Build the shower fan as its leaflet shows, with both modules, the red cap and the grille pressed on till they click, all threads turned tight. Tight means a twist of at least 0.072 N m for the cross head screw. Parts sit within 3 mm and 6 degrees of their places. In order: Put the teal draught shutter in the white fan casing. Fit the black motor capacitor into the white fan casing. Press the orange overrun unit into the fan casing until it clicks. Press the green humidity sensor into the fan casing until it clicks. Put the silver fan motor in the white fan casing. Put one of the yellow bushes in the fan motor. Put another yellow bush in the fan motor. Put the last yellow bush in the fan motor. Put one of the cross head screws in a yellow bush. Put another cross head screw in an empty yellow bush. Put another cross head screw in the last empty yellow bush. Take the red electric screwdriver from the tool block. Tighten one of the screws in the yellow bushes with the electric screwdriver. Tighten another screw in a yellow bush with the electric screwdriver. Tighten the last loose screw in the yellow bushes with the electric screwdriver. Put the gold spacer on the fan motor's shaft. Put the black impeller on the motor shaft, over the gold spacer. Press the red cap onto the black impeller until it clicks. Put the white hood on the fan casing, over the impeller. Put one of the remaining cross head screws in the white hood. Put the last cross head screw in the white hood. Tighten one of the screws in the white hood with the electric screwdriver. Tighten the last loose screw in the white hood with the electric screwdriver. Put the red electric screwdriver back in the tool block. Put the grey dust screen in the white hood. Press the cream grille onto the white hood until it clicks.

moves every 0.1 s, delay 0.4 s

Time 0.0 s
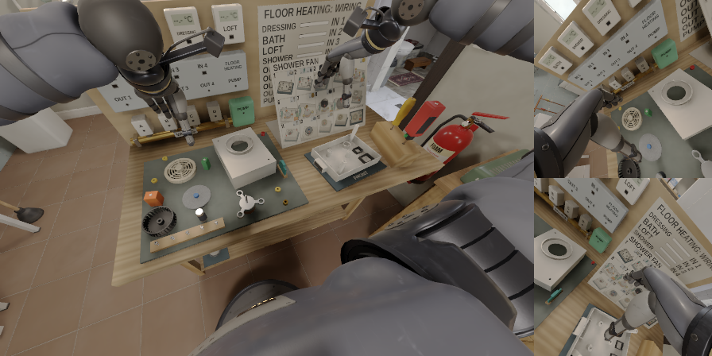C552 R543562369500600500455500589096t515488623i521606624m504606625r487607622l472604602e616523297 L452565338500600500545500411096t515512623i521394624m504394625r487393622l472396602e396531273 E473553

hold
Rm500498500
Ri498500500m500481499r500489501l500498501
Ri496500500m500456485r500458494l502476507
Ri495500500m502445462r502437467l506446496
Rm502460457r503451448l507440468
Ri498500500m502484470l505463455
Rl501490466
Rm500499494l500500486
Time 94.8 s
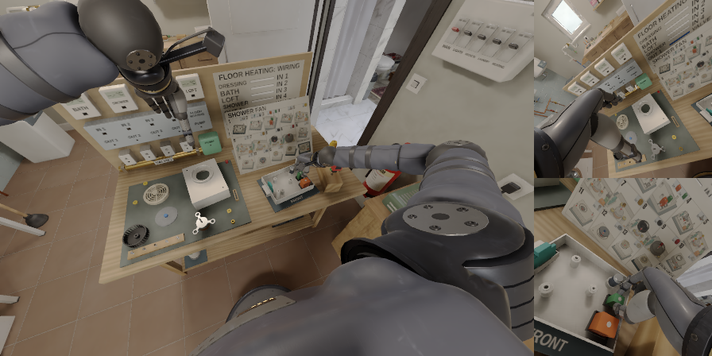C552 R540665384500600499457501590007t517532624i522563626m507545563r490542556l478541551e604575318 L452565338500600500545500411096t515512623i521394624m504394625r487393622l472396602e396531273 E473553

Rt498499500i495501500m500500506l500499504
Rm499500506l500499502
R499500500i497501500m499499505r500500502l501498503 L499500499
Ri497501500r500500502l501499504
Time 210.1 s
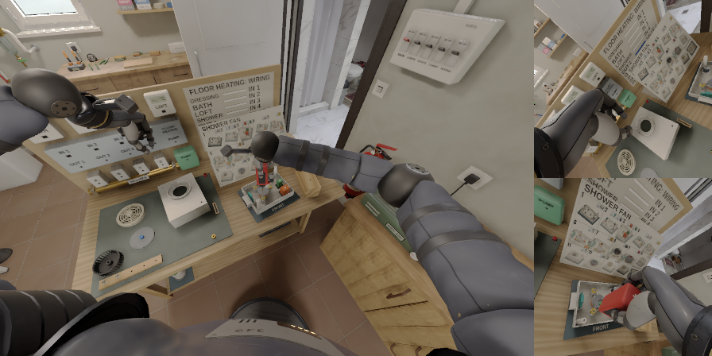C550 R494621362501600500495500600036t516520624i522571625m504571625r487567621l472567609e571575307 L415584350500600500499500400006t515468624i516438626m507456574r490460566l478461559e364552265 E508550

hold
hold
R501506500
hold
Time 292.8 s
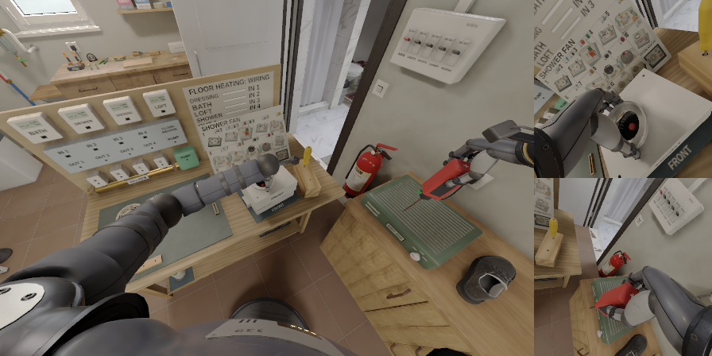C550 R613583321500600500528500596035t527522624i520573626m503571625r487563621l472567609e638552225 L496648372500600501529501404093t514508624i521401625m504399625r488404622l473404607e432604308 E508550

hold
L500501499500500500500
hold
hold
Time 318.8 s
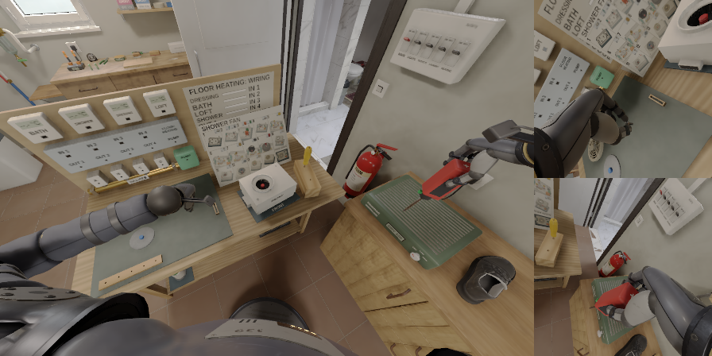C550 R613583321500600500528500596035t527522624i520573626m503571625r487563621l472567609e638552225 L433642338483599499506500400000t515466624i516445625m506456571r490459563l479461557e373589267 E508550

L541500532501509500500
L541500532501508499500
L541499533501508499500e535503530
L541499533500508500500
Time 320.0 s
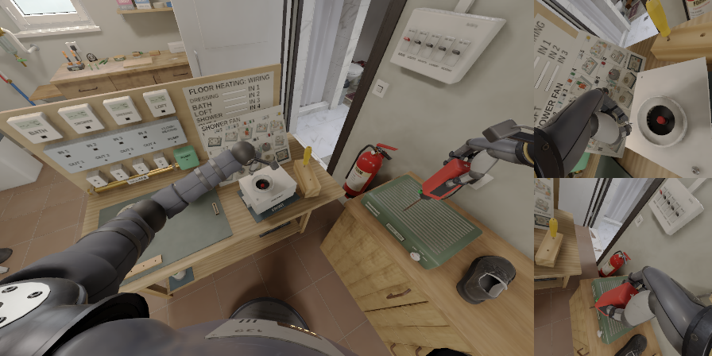C550 R613583321500600500528500596035t527522624i520573626m503571625r487563621l472567609e638552225 L487642380483598505469499405000t515466624i516445625m506456571r490459563l479461557e422605305 E508550

L526507521501506499500
L517505515501504499500
L508503508
L501501502
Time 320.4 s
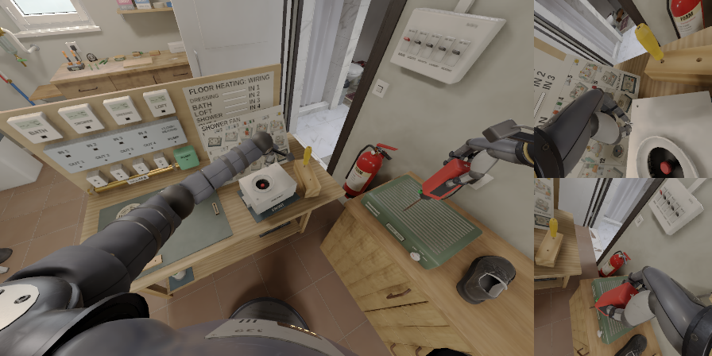C550 R613583321500600500528500596035t527522624i520573626m503571625r487563621l472567609e638552225 L504643394484598507458499409000t515466624i516445625m506456571r490459563l479461557e440600313 E508550

hold
hold
hold
hold
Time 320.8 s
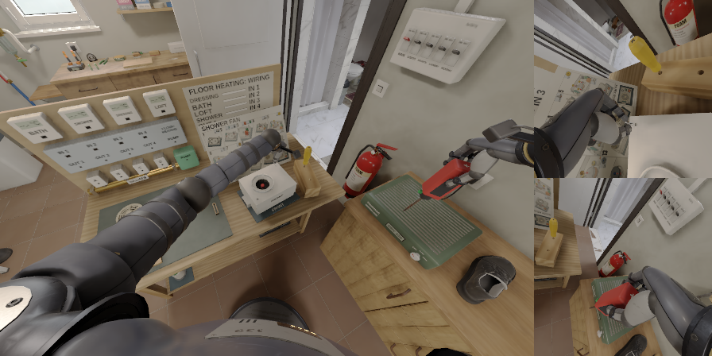C550 R613583321500600500528500596035t527522624i520573626m503571625r487563621l472567609e638552225 L511645399484598508453500412000t515466624i516445625m506456571r490459563l479461557e451595315 E508550

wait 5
L500501500500500498500
L499503500500500497500
L499506500
L500507500501500499500
L500507499
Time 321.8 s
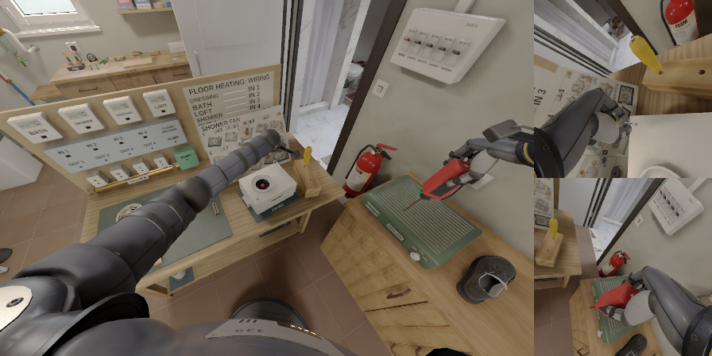C550 R613583321500600500528500596035t527522624i520573626m503571625r487563621l472567609e638552225 L510645399485598509454500411000t515466624i516445625m506456571r490459563l479461557e451596315 E508550

L499507499
L499507500
L500507500
L500505500
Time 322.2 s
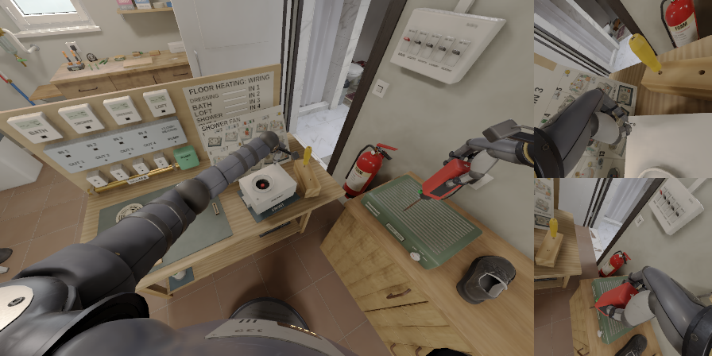C550 R613583321500600500528500596035t527522624i520573626m503571625r487563621l472567609e638552225 L511647399488599509454502411000t515466624i516445625m506456571r490459563l479461557e451597315 E508550

hold
hold
hold
Lt500499500i500501500
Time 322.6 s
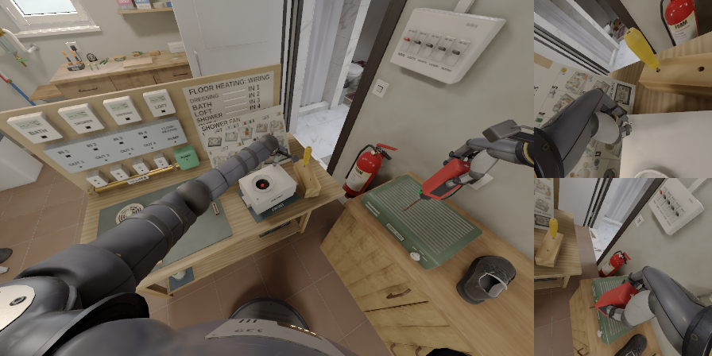C550 R613583321500600500528500596035t527522624i520573626m503571625r487563621l472567609e638552225 L511651399488599509454502411000t515466624i516445625m506456571r490459563l479461557e451598314 E508550

Lt499500500i500501500
Lt500502500i500499500
Lt500503500i500497500
Lt501503500i500496500
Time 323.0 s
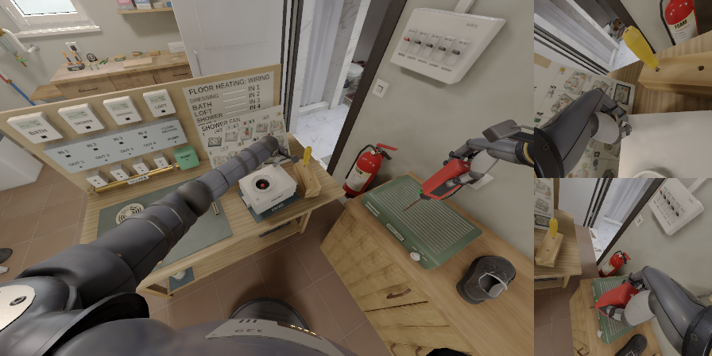C550 R613583321500600500528500596035t527522624i520573626m503571625r487563621l472567609e638552225 L511651399488599509454502411000t515466624i516445625m506456571r490459563l479461557e451598314 E508550

Li499495500m500500501r500500501
Lt501500500i499496500m500500502r500500502l500500501
Lt500499500l500500502
Lm500500502
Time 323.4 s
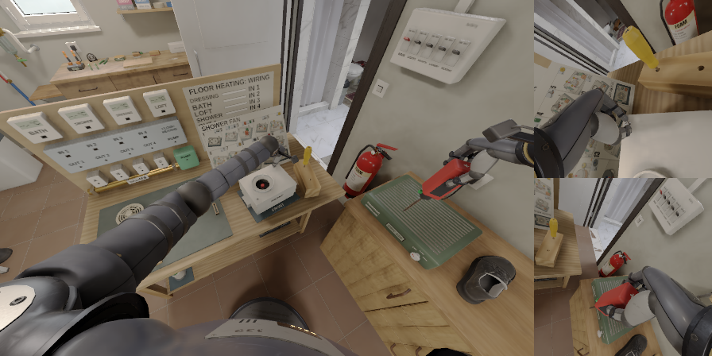C550 R613583321500600500528500596035t527522624i520573626m503571625r487563621l472567609e638552225 L511651399488599509454502411003t515467624i516443625m506456571r490459563l479461557e451598314 E508550

Lr500501501
hold
hold
R494494503t500524493i499484496m500495499r500499500 L497490498
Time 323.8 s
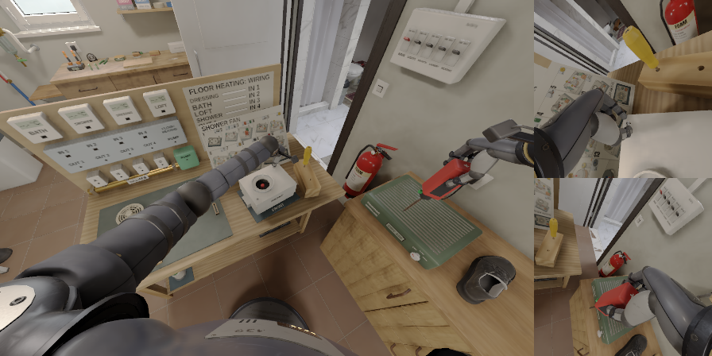C550 R613583321500600500528500596035t527522624i520573626m503571625r487563621l472567609e638552225 L511651399488599509454502411006t515468624i515438625m506456574r490459565l479461559e451598314 E508550

R487491509500499500500t500530490i499481495m500493498r500498500 L493480496e486497503
R476495518500497499500t500530490 L483476492499498499500e474499501
R466503525499497499500t499530490i501479495m501492498r500498500l501498500 L473476487499496499500
R459507529499497499500r500498500 L465476483499495499500
R458507531500496499500e492501548 L461475481499494498500
R458507530501496499500i500478494r500501500e489499547 L460475479498494498500
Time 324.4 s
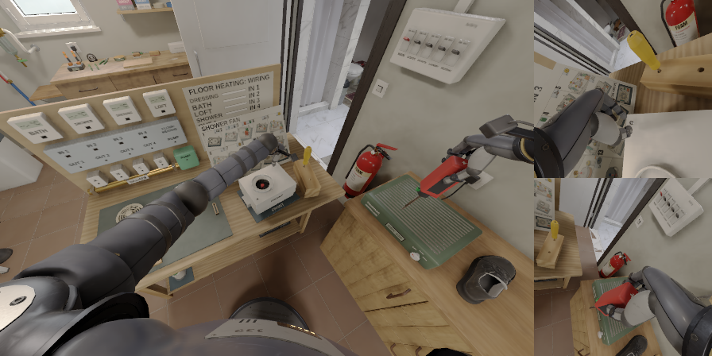C550 R610582323500600500528500596034t528523624i519573626m502571625r487563621l472567609e638552229 L509647399488599510454503411006t515468624i515438625m506456574r490460566l479461559e448598314 E508550

R458507530501496500500 L460474478498494498500
R459508530500496500500 L460474478499494498500
R459508530500496499500r500499500 L460474479499494499500
R458508530500497499500 L460475480498494499500
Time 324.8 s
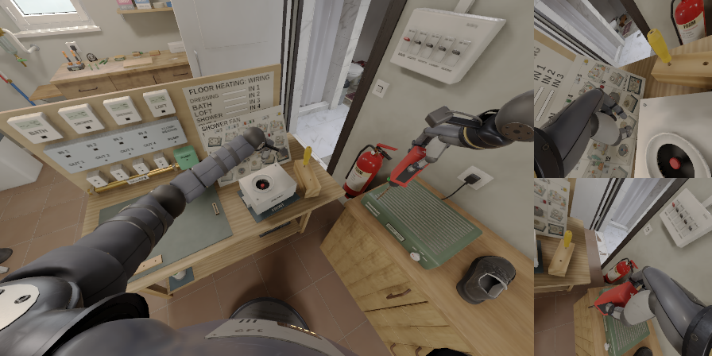C550 R595585335501600499523501597033t531524623i519574626m503570626r487561621l473566609e636554248 L496637392489599508460503408006t515468624i515438625m506456574r490460566l479461559e432600312 E508550

R458507531500497499500 L459474480498495498500
R459507531500496499500 L459474479498495498500
R459507530501496500500t495528491r500501500e470501535 L460474478498494499500e466487485
R459507530501496500500e468500533 L460474479499494499500e466485484
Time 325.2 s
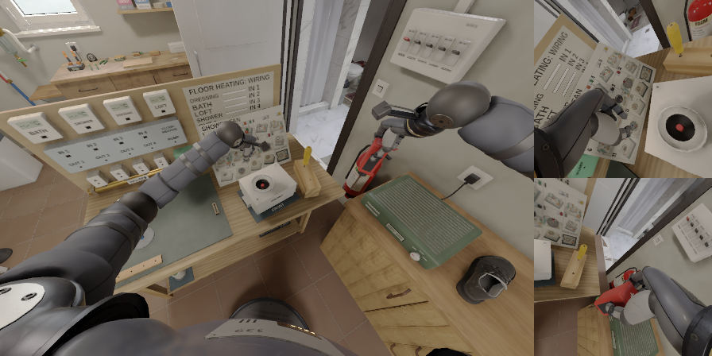C550 R577588349502600499517501599032t531525623i518574626m502570625r487562621l473565609e628555268 L479625383491599506468503405006t515468624i515438625m506456574r490460566l479461559e415600307 E508550

R459507530501496499500e465500532 L460474479499494498500
R459508530501496499500t494528491r500499500e461502531 L460475479498494498500
R459507530500496500500e461503527 L460474480498494498500
R459507530500496500500e457502526 L460474479499494498500
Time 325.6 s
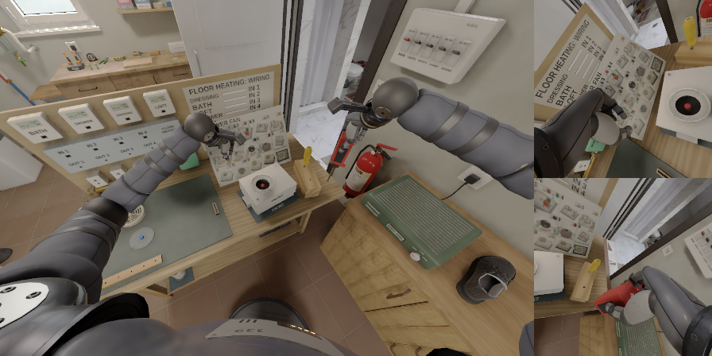C550 R559592362503600498512501599032t531525623i518574626m502570625r487561621l473565609e616557285 L462614374493600504476502403006t515468624i515438625m506456574r490460566l479461559e401596300 E508550

R459507530501497499500e455502523 L460474479499495499500
R459507530501497499500r500501500e452500521 L460473479498495499500
R459507530501496500500e452499517 L460474479498494498500
R462506529501496500500 L463476480499494498500
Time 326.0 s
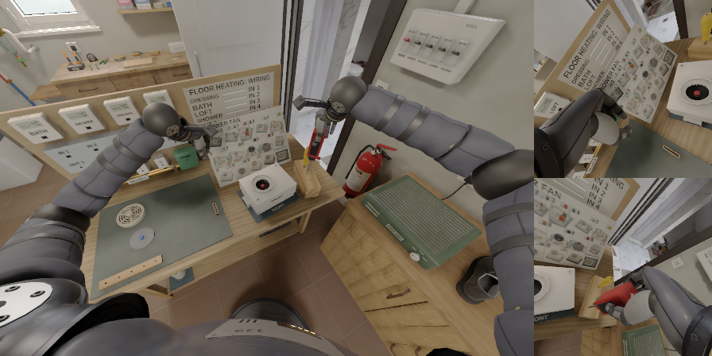C550 R542597375505600498506502600032t531525623i518574626m502570625r487561621l473565609e599558299 L445604365496600503485502401006t515468624i515438625m506456574r490460566l479461559e387589292 E508550

R466505526501497500500t494528490i502478494r501499500 L467478482499495498500
R474504520501498500500 L474482486499497499500
R482502514501498500500e471495503 L482487490500498500500
R492500508 L492493495500498500500
